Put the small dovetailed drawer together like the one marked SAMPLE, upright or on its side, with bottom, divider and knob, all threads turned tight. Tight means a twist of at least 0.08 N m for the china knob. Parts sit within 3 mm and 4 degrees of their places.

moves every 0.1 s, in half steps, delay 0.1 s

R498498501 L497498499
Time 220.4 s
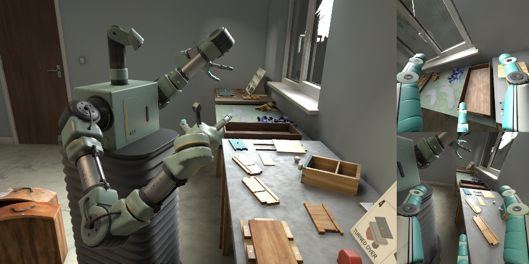C518 R507564449517513598592534480142t500418647i571541647m429541647e445603387 L532530628591519536537500407142t500582647i571459647m429459647e521497558

R498492501 L497494499
R498482501e503482501 L496482500e506490495
R497464499e500466500 L496464502e505472496
R496446500e502448499 L496444502e505456496
R496432500e506438499 L496432502e505450491
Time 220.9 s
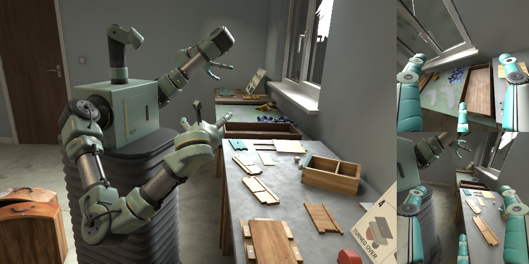C518 R507561449517513598592534480142t500418647i571541647m429541647e445599387 L533527628591520536537500407142t500582647i571459647m429459647e521492557

R496434502e504440500 L496434500e507450492
R498438501e504440500 L497438499e506450493
R498442501e502444499 L497442499e506452495
R498444501e500446500 L498444501e506452495
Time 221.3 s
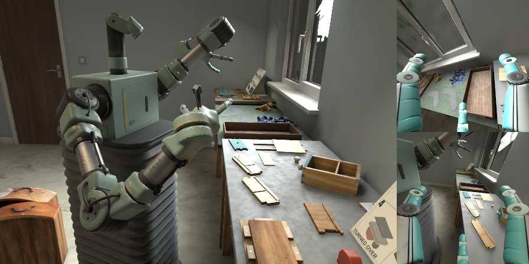C518 R507551449517513598592534480142t500418647i571541647m429541647e446589387 L532516628591520536537500407142t500582647i571459647m429459647e521483557

R497444499e500446500 L498444501e506452495
R496448500e498446501 L496448502e505452497
R496458500e495452503 L496458500e505452502
R496474502 L496474500
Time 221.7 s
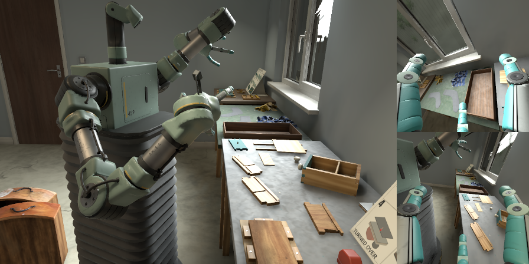C518 R507543449517513598592534480142t500418647i571541647m429541647e446583387 L533509628591520536537500407142t500582647i571459647m429459647e521476557

R498488501
hold
hold
hold
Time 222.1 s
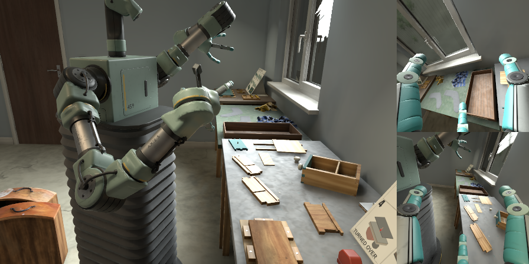C518 R507540449517513598592534480142t500418647i571541647m429541647e445579387 L532506629591520536537500407142t500582647i571459647m429459647e522472558

hold
hold
L502502490503502505500t500492500i493504500m507504500
L508512474505504515500t500488500i489506500m511506500
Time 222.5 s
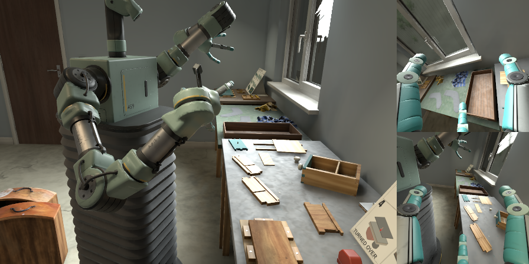C518 R507540449517513598592534480142t500418647i571541647m429541647e445579387 L533506628591520536537500407142t500581647i570460647m430460647e522472557

L522528448511510533500t500489500i490506500m510506500
L535544422515516546500t500491500i496502500m504502500
L547558401517522556500t500496502i492505502m508505502
L551568391519526560500t500504500i498501500m502501500
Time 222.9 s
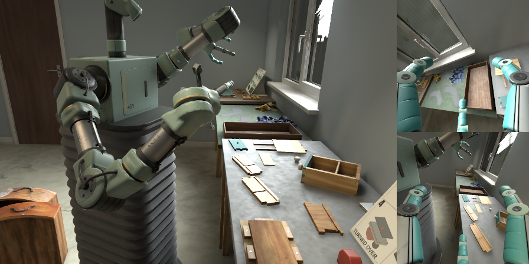C518 R507540449517513598592534480142t500418647i571541647m429541647e445579387 L538513617587537531528514405121t500567647i560465647m440465647e528480544

L552576388520528559500t500502499i498501499m502501499
L552580388520532557500t500499499
L551584391518534553500t500496500i496502500m504502500e508614373
L551586391517536552500t500484501i481511501m519511501
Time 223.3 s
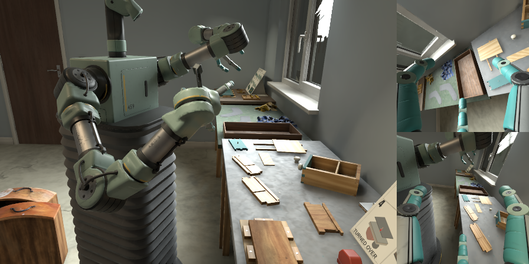C518 R507540448517513598592534480142t500418647i571541647m429541647e445579387 L547527598575562523504530405117t500568647i557467647m443467647e532498523

L550588393515538548500t500499500i501500500m499500500
L550590393516538543500
L551592395514540540500t500507499
L551594395512540536500i505497499m495497499
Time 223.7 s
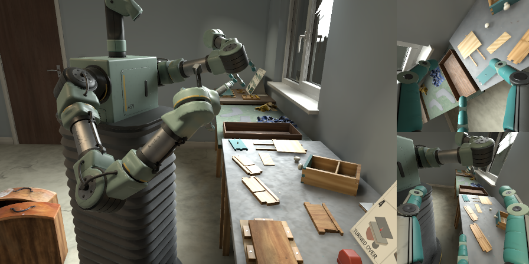C518 R507540448517513598592534480142t500418647i571541647m429541647e445579387 L555540583563576516479536409112t500565647i555469647m445469647e531512510

L550596398511540533500
L548598399510540531500
L549600400509542529500e461598448
L547602401508542527500e458590456
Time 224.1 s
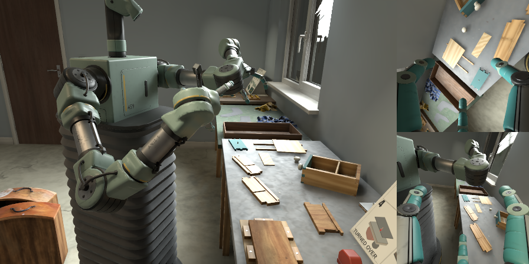C518 R507540448517513598592534480142t500418647i571541647m429541647e445579387 L563557565549587508452535419117t500567647i558467647m442467647e525529498

L548602403506542523500
L548600403506542522500
L546606404507542519500
L544608405506540517500
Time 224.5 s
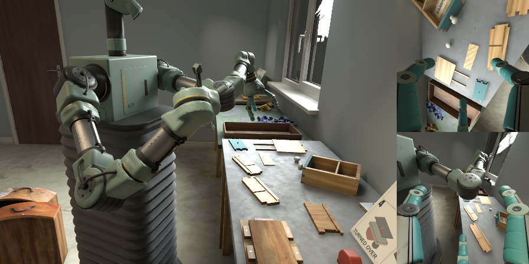C518 R507540448517513598592534480142t500418647i571541647m429541647e444578387 L572576547536593501428529437117t500567647i558467647m442467647e517547491

L545608407504540514500e470602503
L545608407503540512500e476620524
L541606413504538509500e478626539
L537598422503536507500e481616549
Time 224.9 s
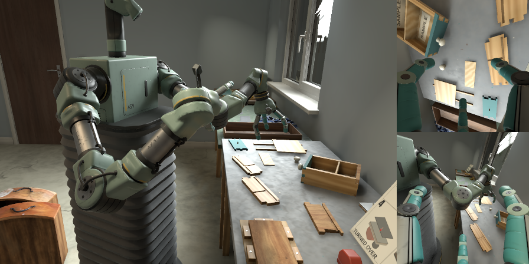C518 R507540448517513598592534480142t500418647i571541647m429541647e445579387 L579592533529596497415525454117t500567647i558467647m442467647e514560491

L527578439503528505500e487592548
L518554459502520504500e492564539
L510528478
hold
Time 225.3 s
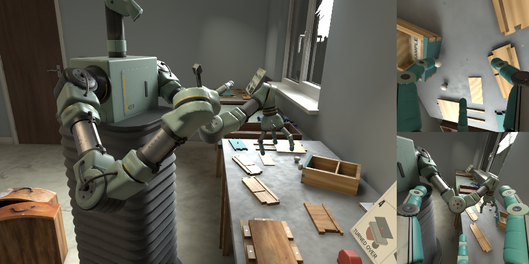C518 R507540448517513598592534480142t500418647i571541647m429541647e445579387 L584605523525597495408522468117t500567647i558467647m442467647e511576498

L500500500499502498500
L499498503
hold
hold
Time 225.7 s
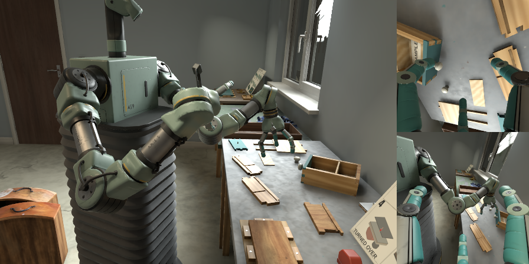C518 R507540448517513598592534480142t500418647i571541647m429541647e445579387 L584606522525597495408523469117t500567647i558467647m442467647e510578499

Le503508512
Le505520524
Le506532537
Le508538545
hold
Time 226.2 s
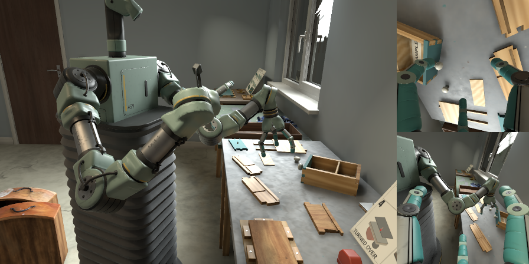C518 R507540448517513598592534480142t500418647i571541647m429541647e445579387 L584606522526597495408523469117t500567647i558467647m442467647e511582503

hold
hold
hold
hold
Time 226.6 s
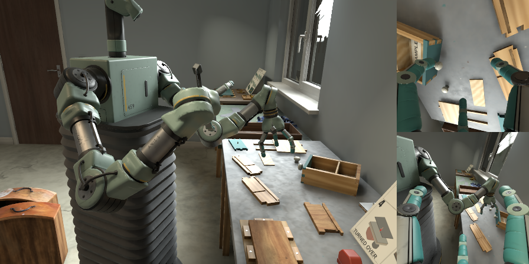C518 R507540448517513598592534480142t500418647i571541647m429541647e445579387 L584606522525597495408523469117t500567647i558467647m442467647e511583505

B503499495
B510498483
B519496466
B527494451
B534492440
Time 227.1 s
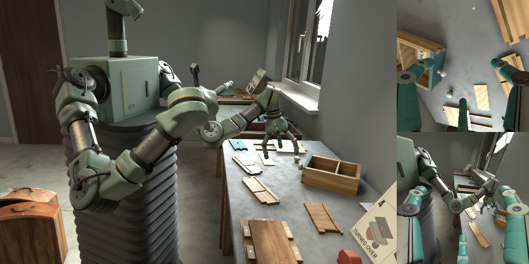C518 R506539443521514597591534475142t500418647i571541647m429541647e442579383 L587606512526596493406523474117t500567647i558467647m442467647e514583498

L500498496 B538490433
B538490431
B536491435
B531492444
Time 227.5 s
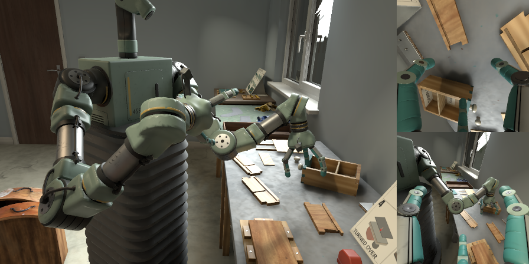C518 R505540412542513590583535456142t500418647i571541647m429541647e426579368 L599607463523597489403522495117t500567647i558467647m442467647e523583463

B524494457
B515497473
B506499489
hold
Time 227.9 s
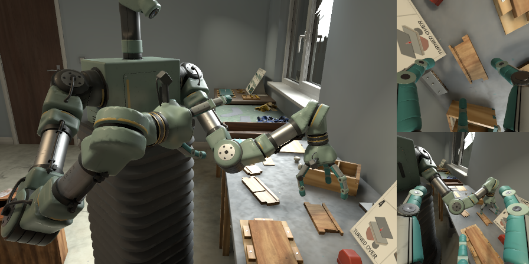C518 R500540397551513585578534448142t500418647i571541647m429541647e419579364 L599606437522597486403523505117t500567647i558467647m442467647e524583450

hold
hold
hold
hold
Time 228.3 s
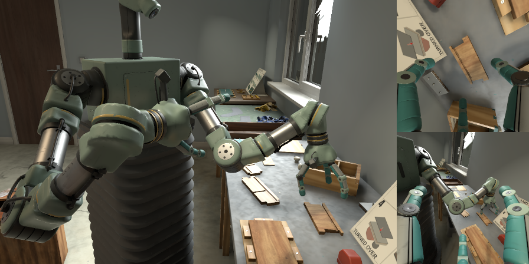C518 R499540399551513585578534447142t500418647i571541647m429541647e419579364 L599606439522596486403523505117t500567647i558467647m442467647e524583449

hold
hold
hold
L504512500503500505500
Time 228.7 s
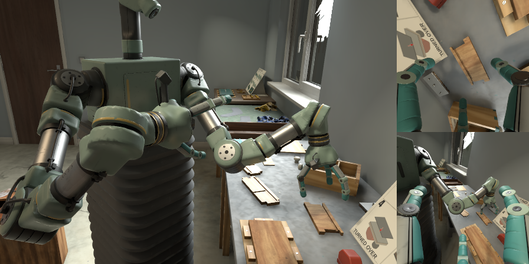C518 R500540398551513585578534448142t500418647i571541647m429541647e419579364 L599606438522597486403523505117t500567647i558467647m442467647e525583449

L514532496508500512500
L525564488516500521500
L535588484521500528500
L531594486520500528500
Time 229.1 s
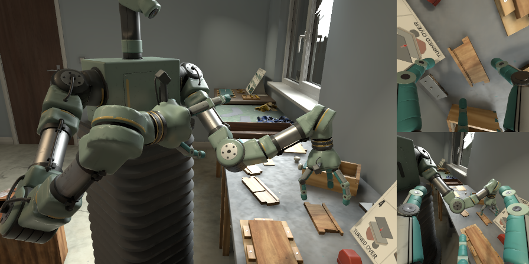C518 R499540398551513585578534447142t500418647i571541647m429541647e419579364 L601611437516598490402517506117t500567647i558467647m442467647e528583452

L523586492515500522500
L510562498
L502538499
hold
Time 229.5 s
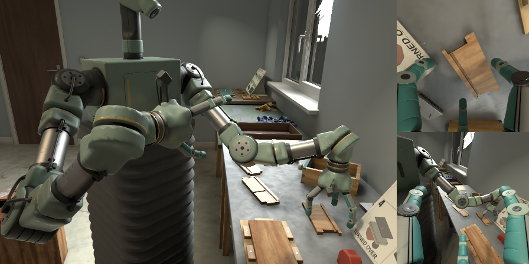C518 R500540398551513585578534447142t500418647i571541647m429541647e419579364 L605626435502600500400502507117t500567647i558467647m442467647e538582457

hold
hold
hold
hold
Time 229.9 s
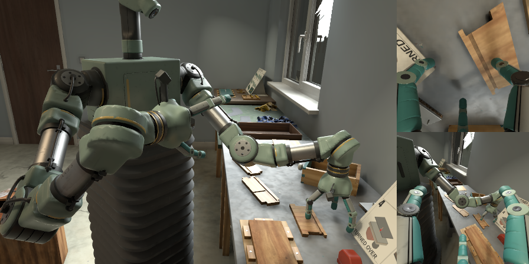C518 R500540398551513585578534447142t500418647i571541647m429541647e419579364 L605628434502600499400502507117t500567647i558467647m442467647e538582458

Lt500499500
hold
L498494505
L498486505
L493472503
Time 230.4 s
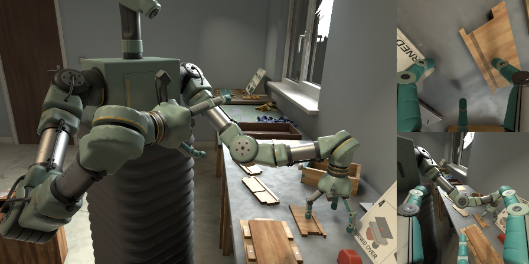C518 R500540398551513585578534447142t500418647i571541647m429541647e419579364 L605628435502600499400502507117t500567647i558467647m442467647e538582458

L484454499
L464450494
L440458488
L426480488501498502500
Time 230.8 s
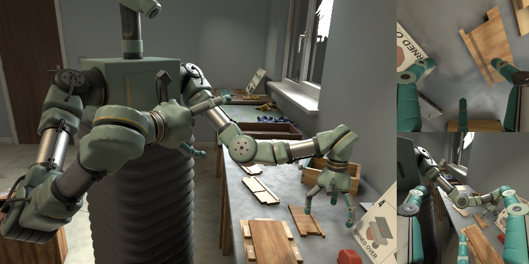C518 R500540398551513585578534447142t500418647i571541647m429541647e419579364 L602622434503600499400503507117t500567647i558467647m442467647e534582454

L431504488
L450524492
L472538497
L487540501500500500500
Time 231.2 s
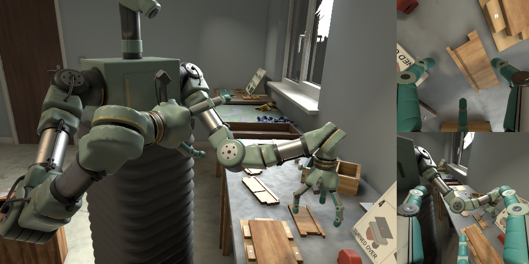C518 R499540398551513585578534447142t500418647i571541647m429541647e419579364 L592622432502600500400502506117t500567647i558467647m442467647e526584451

L497532503
L499520503
hold
hold
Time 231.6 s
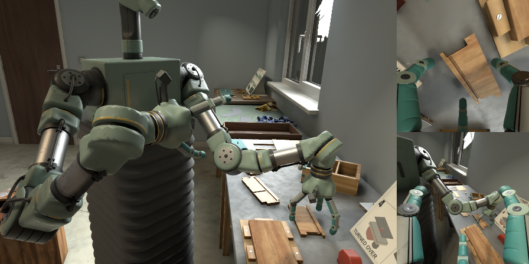C518 R500540398551513585578534447142t500418647i571541647m429541647e419579364 L591628431502600500400502506117t500567647i558467647m442467647e525588454

hold
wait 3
L499494507
hold
L498494505
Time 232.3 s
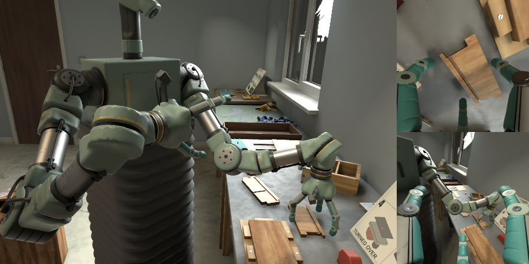C518 R500540398551513585578534447142t500418647i571541647m429541647e419579364 L591629432502600500400502506117t500567647i558467647m442467647e525588454

hold
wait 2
L496498502
L494502501
L493504499
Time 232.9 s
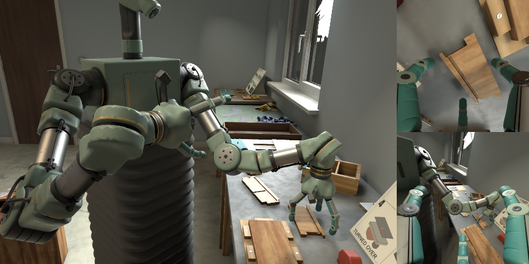C518 R500540398551513585578534447142t500418647i571541647m429541647e419579364 L591628432502600500400502506117t500567647i558467647m442467647e525588453

L493506499
L494506501
L495506503
L496506502
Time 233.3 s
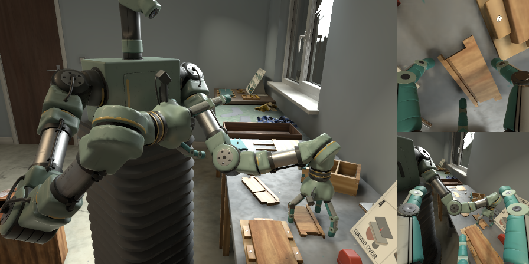C518 R500540398551513585578534447142t500418647i571541647m429541647e419579364 L590630431502600500400502507117t500567647i558467647m442467647e524589454

L498506501
L499506503
L500506504
L500506504
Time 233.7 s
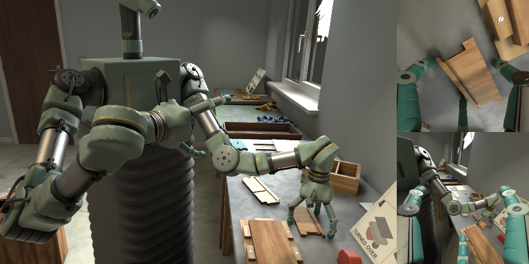C518 R500540398551513585578534447142t500418647i571541647m429541647e419579364 L590631431502600500400502507117t500567647i558467647m442467647e524589454

L499496503
hold
hold
hold
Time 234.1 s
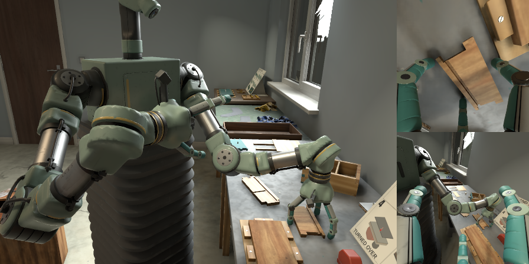C518 R500540398551513585578534447142t500418647i571541647m429541647e419579364 L590631431501600500400501506117t500567646i558467647m442467647e524589454

hold
hold
Lt500495500i494503500m506503500
Lt500488500i483510501m517510501
Lt500487500i483510501m517510501
